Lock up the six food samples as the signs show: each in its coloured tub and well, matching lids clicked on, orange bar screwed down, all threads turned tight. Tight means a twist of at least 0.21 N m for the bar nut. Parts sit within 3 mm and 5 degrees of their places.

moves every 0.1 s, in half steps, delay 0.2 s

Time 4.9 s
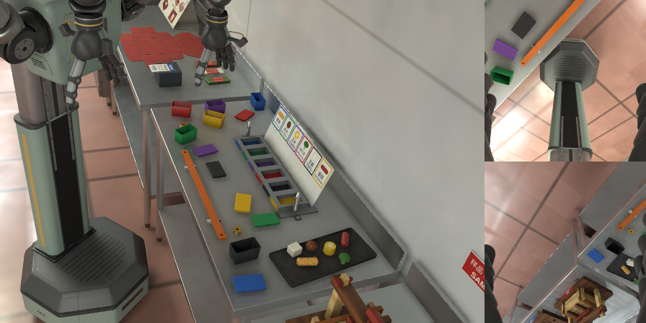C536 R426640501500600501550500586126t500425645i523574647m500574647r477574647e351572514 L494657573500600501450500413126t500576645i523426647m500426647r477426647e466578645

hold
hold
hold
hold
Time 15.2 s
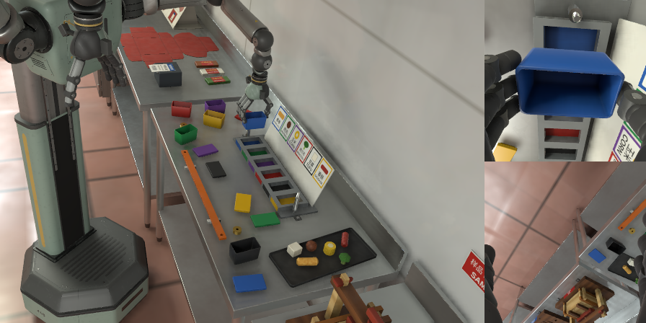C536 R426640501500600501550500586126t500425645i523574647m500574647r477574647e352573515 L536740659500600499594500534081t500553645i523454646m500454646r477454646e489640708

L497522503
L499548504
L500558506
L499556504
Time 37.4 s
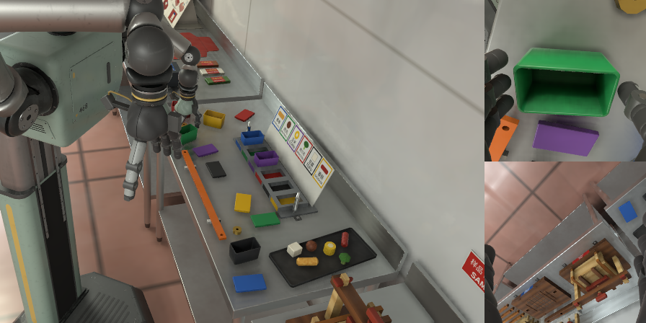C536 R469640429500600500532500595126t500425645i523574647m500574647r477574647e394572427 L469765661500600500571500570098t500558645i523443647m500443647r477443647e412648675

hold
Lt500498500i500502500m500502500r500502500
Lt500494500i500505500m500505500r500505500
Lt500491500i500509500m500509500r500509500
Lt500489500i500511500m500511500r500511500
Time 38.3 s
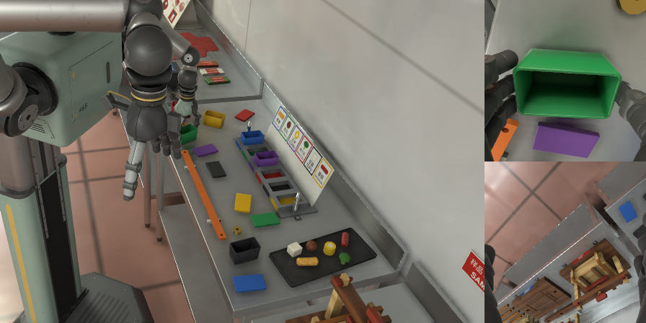C536 R469640429499600500532500595126t500425645i523574647m500574647r477574647e395572427 L469765661500600500571500570084t500553645i523451646m500451646r477451646e412648675

L501494498t500492500i500506500m500506500r500506500
L515474494500502500500i500505500m500505500r500505500
L535454490500504500500t500489500i500508500m500508500r500508500
L567450483500508500500
L596456476500512500500e583502504
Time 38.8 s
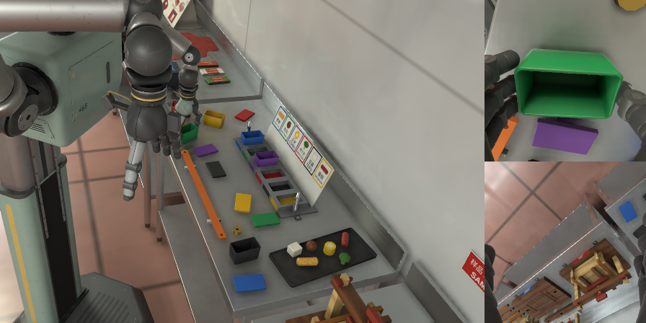C536 R469640429499600500532500595126t500425645i523574647m500574647r477574647e395572427 L472762660500600500572500569081t500552645i523453646m500453646r477453646e414647675

L607464475500516500500e598508499
L613466475500518500500e606504492
L611466473500520500500e608494486
L613466472500520500500e607494478
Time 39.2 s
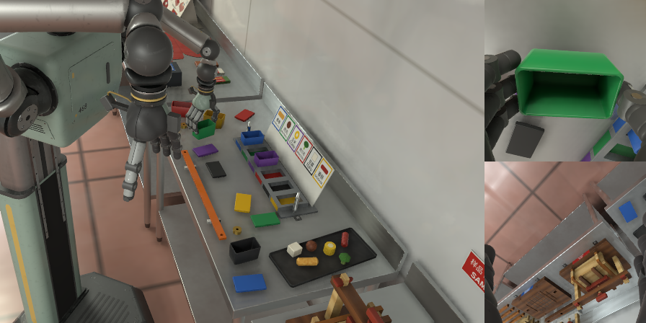C536 R470640429499600500532500595126t500425645i523574647m500574647r477574647e395572427 L493753656500600500579500562081t500552645i523454647m500454647r477454647e434648675

L610468472500520500500
L608468473501520498500
L610476472501520498500
L610488472501518498500
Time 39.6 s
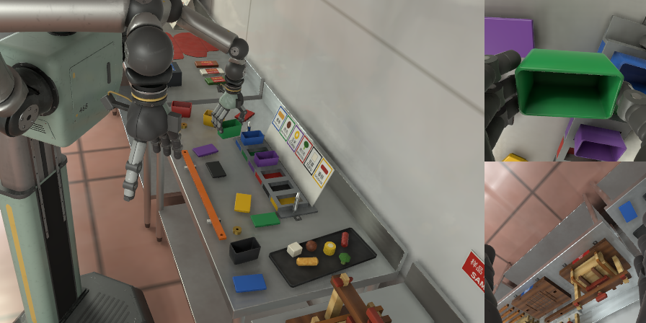C536 R469640429499600500532500595126t500425645i523574647m500574647r477574647e394573427 L520746649500600500588500547081t500552645i523454647m500454647r477454647e456646669

L592516478501514498500
L569540483500512497500
L539550491e552510463
L510548498501504498500
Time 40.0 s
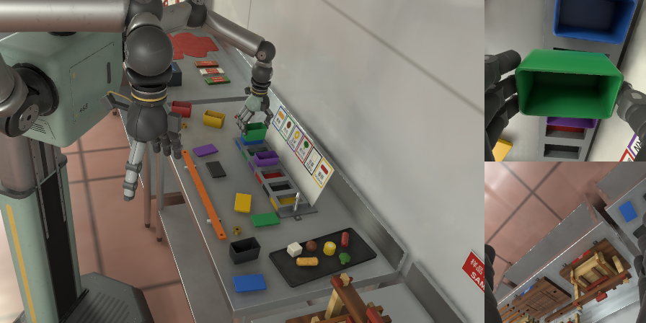C536 R470640429499600500532500595126t500425645i523574647m500574647r477574647e394573427 L540747645500600500593500538081t500552645i523454647m500454647r477454647e476646658

L497528500
hold
hold
hold
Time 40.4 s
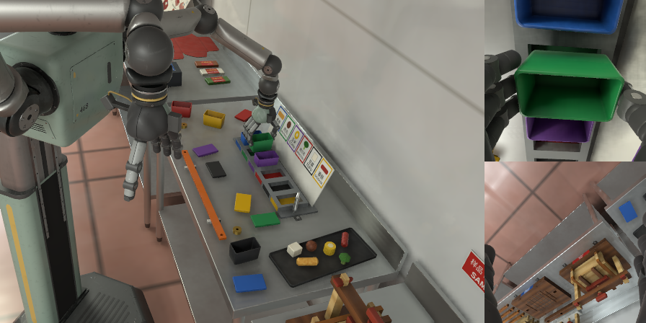C536 R469640429499600500532500595126t500425645i523574647m500574647r477574647e394572427 L543756644500600500594500535081t500552645i523454647m500454647r477454647e480648655

hold
hold
L494500495500502500500
L489500491
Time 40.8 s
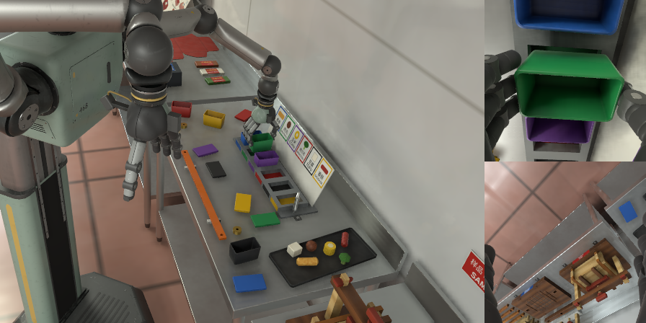C536 R469640429499600500532500595126t500425645i523574647m500574647r477574647e394572427 L543756644500600500594500535081t500552645i523454647m500454647r477454647e479648655

L492500494500502500500
hold
L497498497
hold
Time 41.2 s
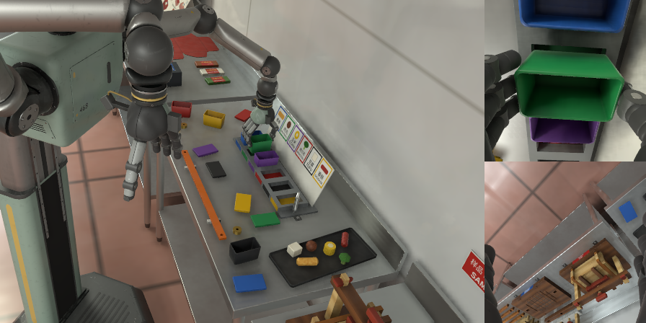C536 R469640429499600500532500595126t500425645i523574647m500574647r477574647e394572427 L542756643500600500594500534081t500552645i523454647m500454647r477454647e479648655

hold
L497502500
L496506499
L496508499
L497508500
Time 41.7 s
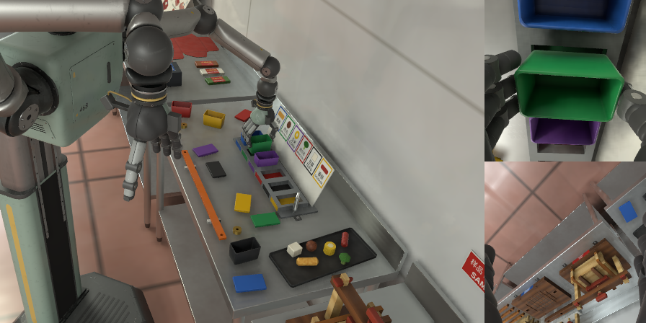C536 R469640429499600500532500595126t500425645i523574647m500574647r477574647e394572427 L542758643500600500594500534081t500552645i523454647m500454647r477454647e479648655

L497508500
L498508499
L497508497
L497508497
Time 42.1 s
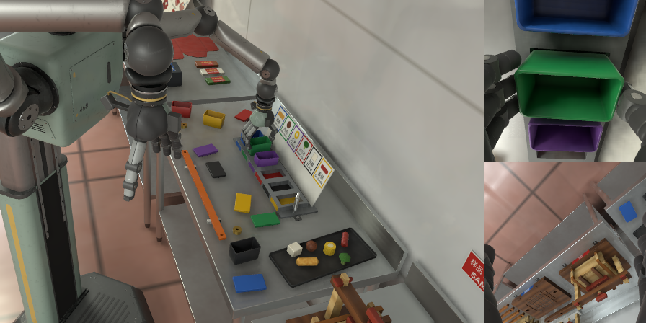C536 R469640429499600500532500595126t500425645i523574647m500574647r477574647e394572427 L542760643500600500594500534081t500552645i523454647m500454647r477454647e480649654

L497508497
L498510499
L497510500
L497506500
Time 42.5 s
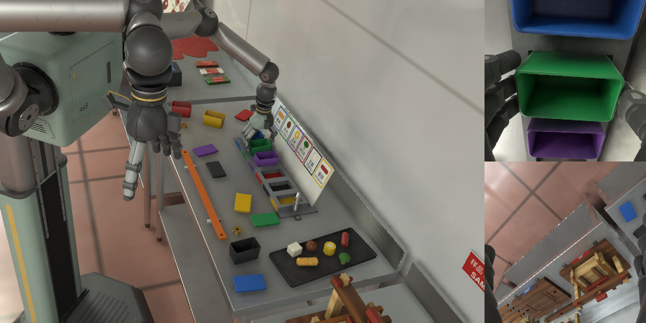C536 R469640429499600500532500595126t500425645i523574647m500574647r477574647e394572427 L542763643500600500594500534081t500552645i523454647m500454647r477454647e481650653

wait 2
Lt500494500i500503500m500503500r500503500
Lt500499500i500499500m500500501r500500501
Lt500501500m500499500r500499500
Li500499500m500499500r500499500
Lt500501500i500499500m500499500r500499500
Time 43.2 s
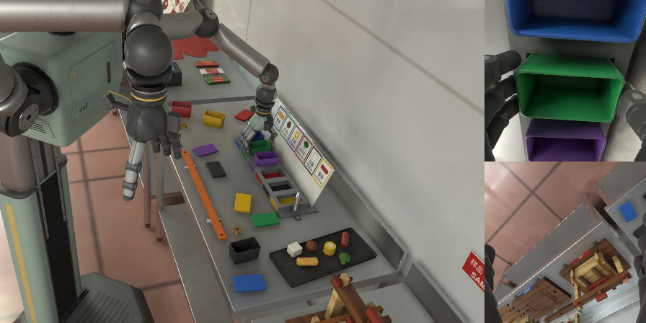C536 R469640429499600500532500595126t500425645i523574647m500574647r477574647e394572427 L542764643500600500594500534084t500554645i523453647m500453647r477453647e481650653

Lt500501500i500498500m500498500r500498500
Lt500505500i500495500m500495500r500495500
Lt500508500i500491500m500491500r500491500
Lt500505500
Lt500501500
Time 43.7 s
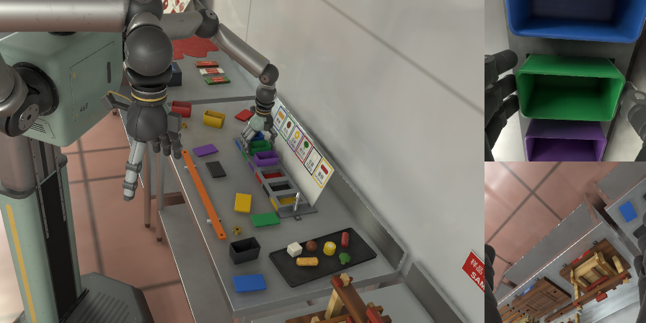C536 R469640429499600500532500595126t500425645i523574647m500574647r477574647e394572427 L542764643500600500594500534092t500558645i523448647m500448647r477449647e481650653

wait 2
Lt500499500
hold
L498494499
L503488500
L503470503500502500500
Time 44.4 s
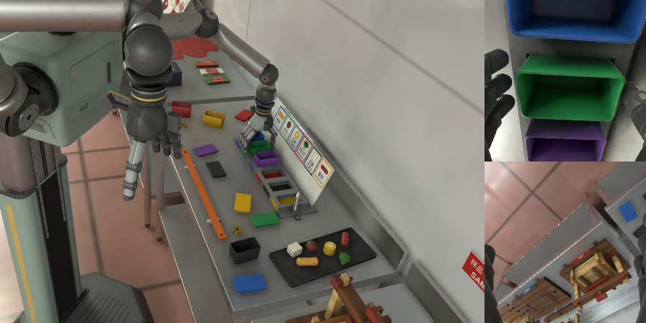C536 R469640429499600500532500595126t500425645i523574647m500574647r477574647e394572427 L542763643500600500594500534097t500558645i523444647m500444647r477444647e481650653

L497444503
L477428518500504500500t500501500r500499500
L449430539500508500500
L426450560500512500500
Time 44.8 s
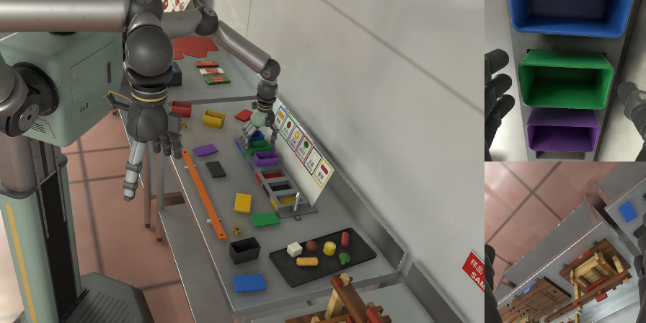C536 R470640429499600500532500595126t500425645i523574647m500574647r477574647e394572427 L542755644500600500595500532097t500558645i523444647m500444647r477444647e477647657

L413476573500514500500
L409494578499514502500
L407500576499514502500
L407500576500516500500e409508531
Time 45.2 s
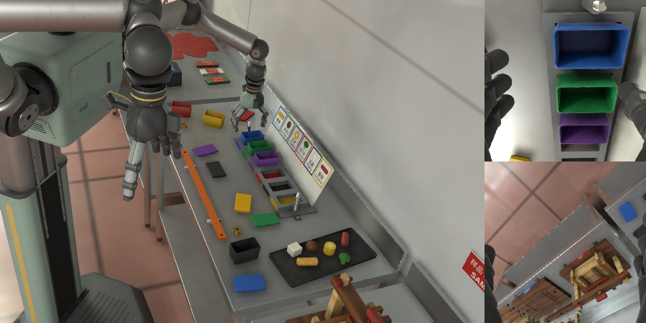C536 R469640429500600500532500595126t500425645i523574647m500574647r477574647e394572427 L526747658500600500597500524097t500559645i523444647m500444647r477444647e457646668

L407498576500518500500e404512524
L407498573500518500500e414510519
L404500577502516501500e417502512
L406500578500516500500e421496507
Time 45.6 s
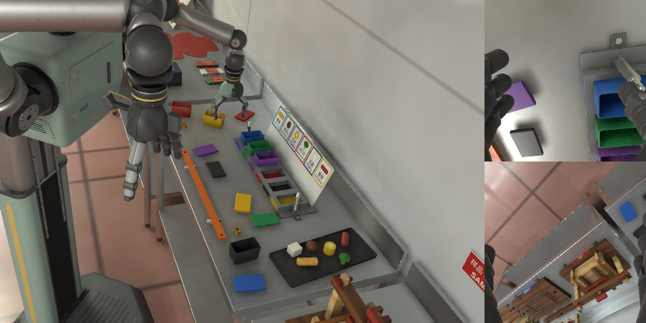C536 R469640429499600500532500595126t500425645i523574647m500574647r477574647e394573427 L504747677500600499600500509097t500559645i523444647m500444647r477444647e436648674

L409500575500516500500e434478504
L407500576502516501500
L407498576500516500500
L411498574500514500500
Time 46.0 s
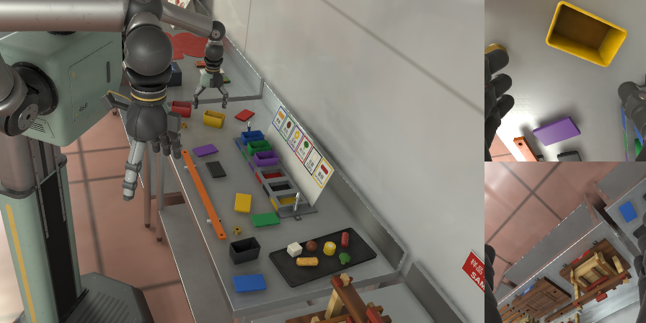C536 R469640429499600500532500595126t500425645i523574647m500574647r477574647e394572427 L483748694500600500600500497097t500559645i523444647m500444647r477443647e421644675

L413498573500510500500e457488498
L427498559501508498500e465496495
L438498549501506498500e473498495
L457498532500504500500
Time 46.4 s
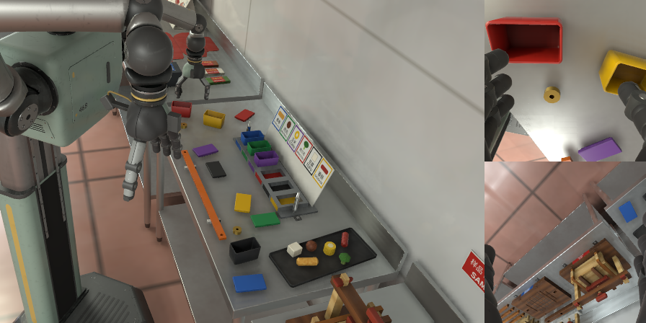C536 R469640429499600500532500595126t500425645i523574647m500574647r477574647e394572427 L467748708500600499599500490097t500559645i523444647m500444647r477443647e411641675

L481498513
hold
hold
hold
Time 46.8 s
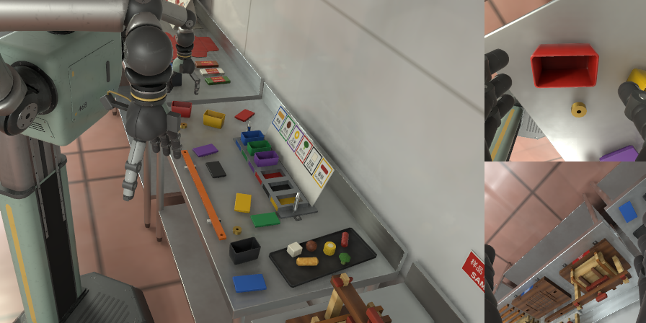C536 R469640429499600500532500595126t500425645i523574647m500574647r477574647e395572427 L460748714500600499599500487097t500559645i523444647m500444647r477443647e409641674

L496520486502494501500
L493544474503488500500
L495558481501488498500
L495562491500490500500
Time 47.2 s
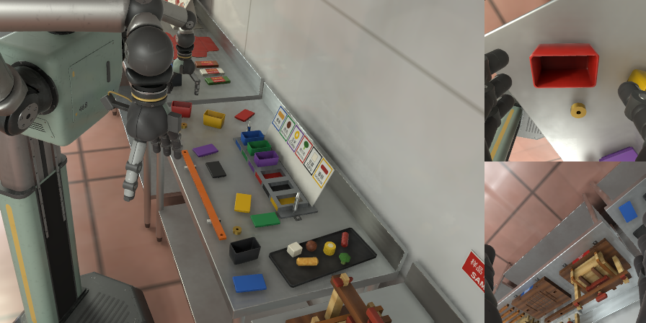C536 R469640429499600500532500595126t500425645i523574647m500574647r477574647e395572427 L460751712499600500599501490097t500559645i523444647m500444647r477443647e409643674

L498552496500494500500e517532504
L498538499
L497518500
hold
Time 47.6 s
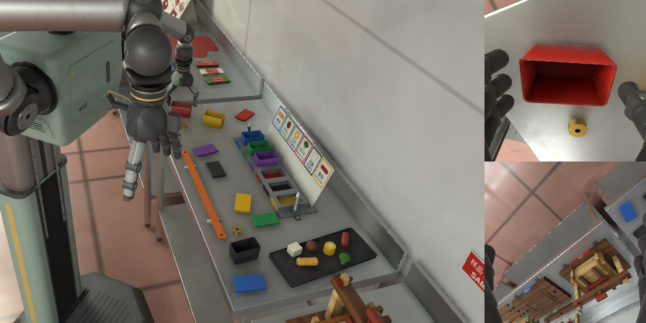C536 R470640429499600500532500595126t500425645i523574647m500574647r477574647e395573427 L460765710500600500600500496097t500559645i523444647m500444647r477443647e412649675

L497498497
hold
Lt500498500i500502500m500501500r500501500
Lt500494500i500505500m500504500r500504500
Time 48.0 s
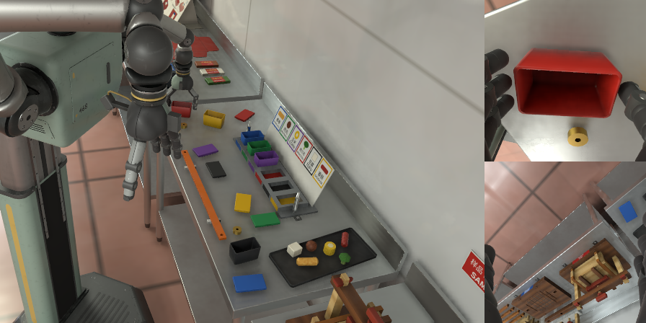C536 R469640429499600500532500595126t500425645i523574647m500574647r477574647e395573427 L460765710500600500600500496097t500559645i523444647m500444647r477443647e412649675

Lt500491500i500509500m500508500r500508500
Lt500489500i500511500m500510500r500510500
Lt500491500i500505500m500504500r500504500
Lt500502500i500501500m500504500r500504500
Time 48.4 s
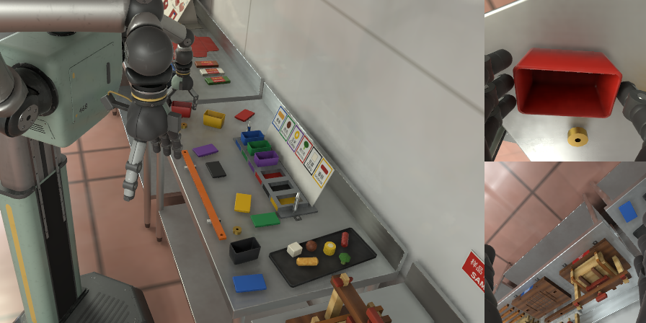C536 R469640429499600500532500595126t500425645i523574647m500574647r477574647e395573427 L460766710500600500600500496084t500552645i523451647m500450647r477450647e412649675

Li500502500m500501500r500501500
Lt500498500i500504500m500503500r500503500
Lt500492500i500506500m500503500r500503500
Li500505500m500505500r500504500
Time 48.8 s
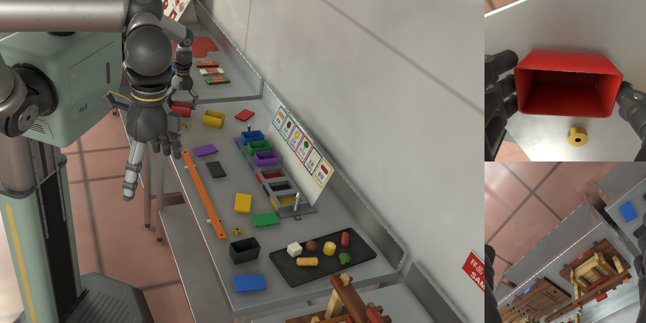C536 R469640429499600500532500595126t500425645i523574647m500574647r477574647e395573427 L460766710500600500600500496083t500553645i523453646m500452647r477452647e412649675

L498492499t500489500i500507500m500507500r500507500
L502466494500498500500i500508500m500508500r500508500
L509438486t500489500
L530428465500496500500
L553432440500494500500m500506500r500506500e499486502
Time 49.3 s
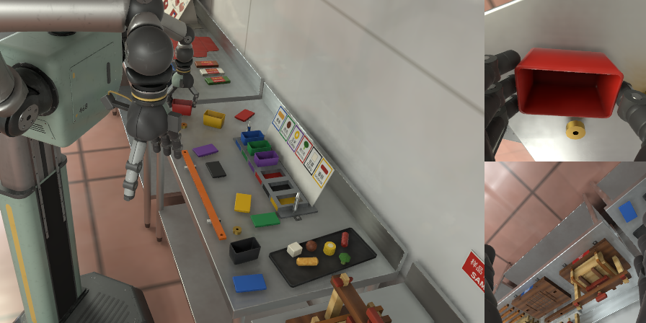C536 R469640429499600500532500595126t500425645i523574647m500574647r477574647e395573427 L461759709500600500600500497081t500552645i523454647m500454647r477454647e410645675

L571454421500494500500e517500504
L579474415500492500500e536510507
L580488413500490500500e550510506
L580492413498490499500e560512506
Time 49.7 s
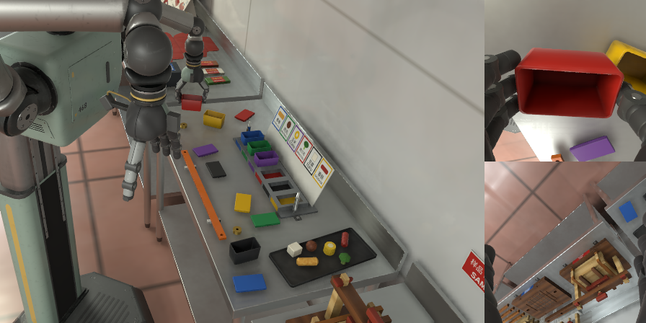C536 R469640429499600500532500595126t500425645i523574647m500574647r477574647e395573427 L478748691500600501600500503081t500552645i523454647m500454647r477454647e413644675

L579494412498492499500e566512503
L580494408498490499500e575510501
L580492411500490500500e585504495
L580492411499490502500e590502489
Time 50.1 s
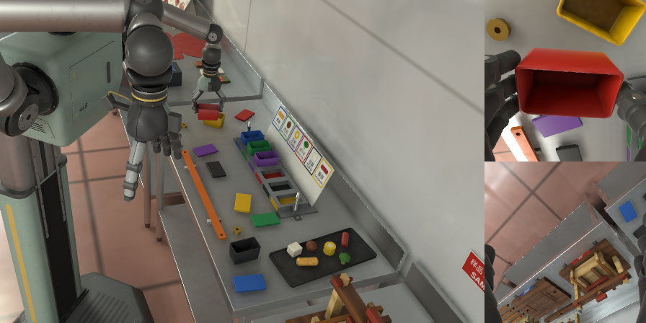C536 R469640429499600500532500595126t500425645i523574647m500574647r477574647e394573427 L494747675500600500600500509081t500552645i523454647m500454647r477454647e427646675

L583492410498488499500e594502485
L582492412498488499500
L578492414500490500500
L580492411500490500500
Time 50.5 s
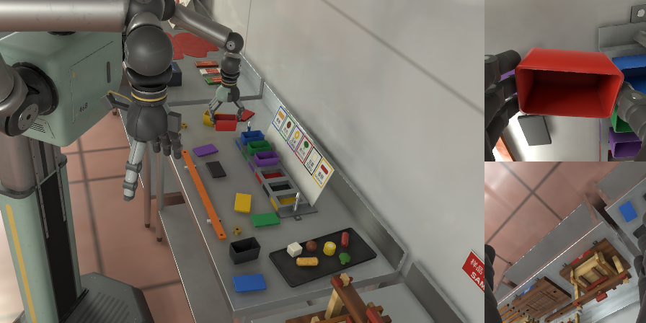C536 R470640429499600500532500595126t500425645i523574647m500574647r477574647e394572427 L512746656500600500598500518081t500552645i523454647m500454647r477454647e447647672

L579494412500490500500
L580492411498490499500
L580492411498490499500
L580492411501490498500
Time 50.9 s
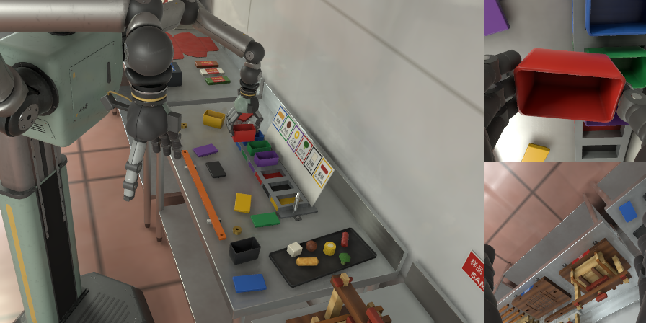C536 R470640429499600500532500595126t500425645i523574647m500574647r477574647e394572427 L530745637500600500597500525080t500552645i523454647m500454647r477454647e468645663

L579496412501492498500e591496425
L578504414498492499500e584496419
L567520423498494499500e575510420
L553536440501496498500
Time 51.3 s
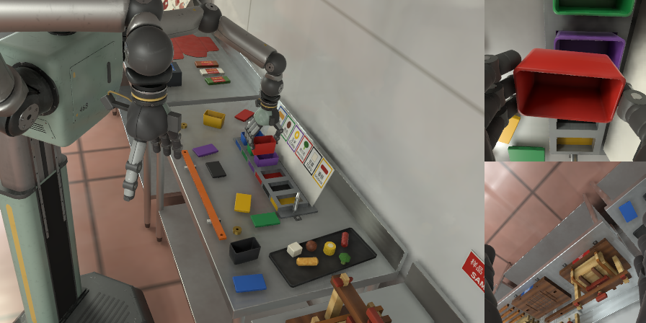C536 R470640429499600500532500595126t500425645i523574647m500574647r477574647e394572427 L550746615500600500595500533080t500552645i523454647m500454647r477454647e488645647

L530546465
L509544486498498499500
L500528497
hold
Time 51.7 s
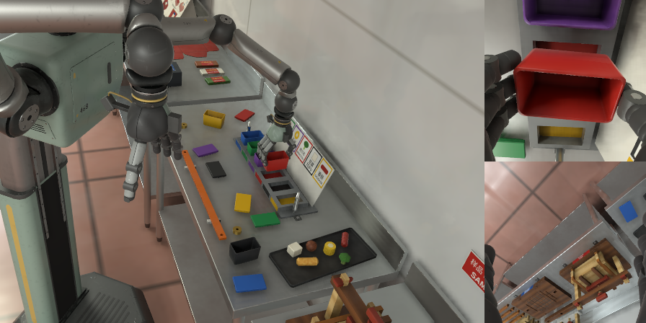C536 R470640429499600500532500595126t500425645i523574647m500574647r477574647e394572427 L556756609499600500594501535080t500552645i523454647m500454647r477454647e496650636

L497498500501500498500
hold
hold
hold
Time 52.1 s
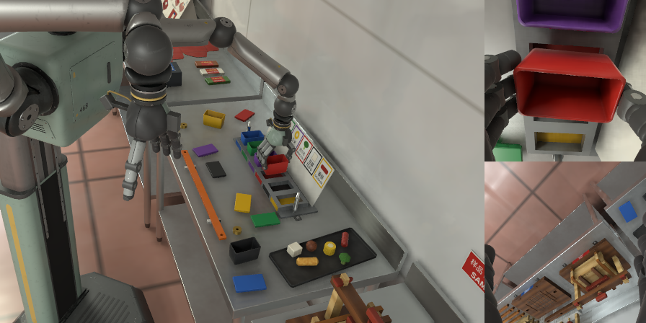C536 R469640429499600500532500595126t500425645i523574647m500574647r477574647e394572427 L556756609500600500594500535080t500552645i523454647m500454647r477454647e496650635

L496500499
L494504498500498500500
L494508498
L495510496500498500500
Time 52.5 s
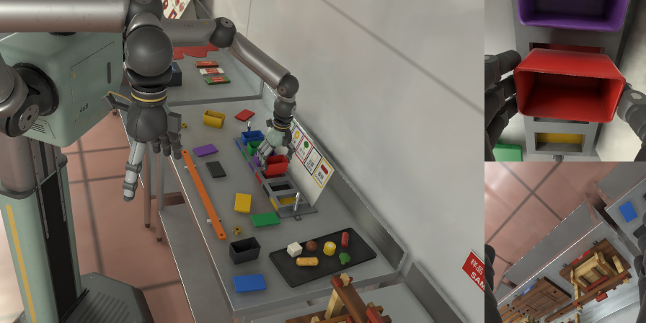C536 R469640429499600500532500595126t500425645i523574647m500574647r477574647e394572427 L556757609500600500594500535080t500552645i523454647m500454647r477454647e496651635

L497510497
L498508499
L497508500
L497508500
